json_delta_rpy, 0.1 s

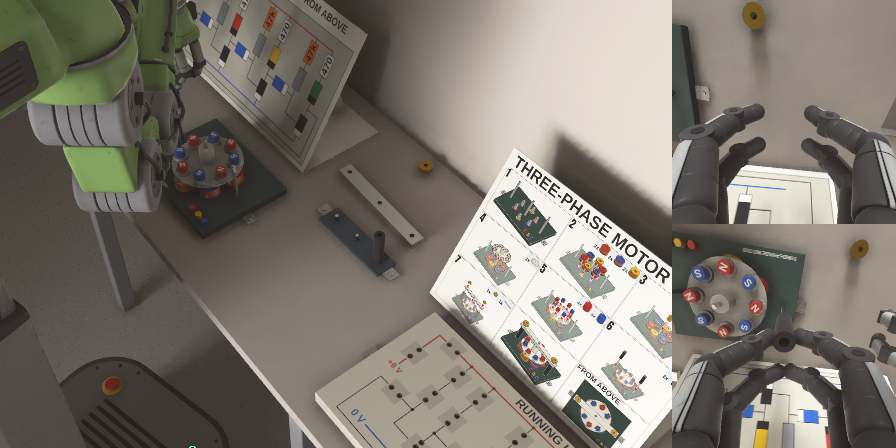R 467 106 961, 0 1 -100, 7 100 1, 13, tips 18 -14 147, 18 15 146, -18 6 143, -18 -6 143. L 481 278 891, 0 0 -100, 13 99 0, 36, tips 18 26 147, 18 -26 147, -18 -26 147, -18 26 147. Base. Camera -352 -910 2005, 52 41 -75, 62 -78 0

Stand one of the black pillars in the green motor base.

{"right": {"position": {"x": 0.0, "y": -0.1, "z": -1.4}, "grip": 0.00, "thumb": {"thumb_x": 0.0, "thumb_y": -0.9, "thumb_z": 0.2}}, "left": {"position": {"x": 0.3, "y": 0.2, "z": -0.1}}}
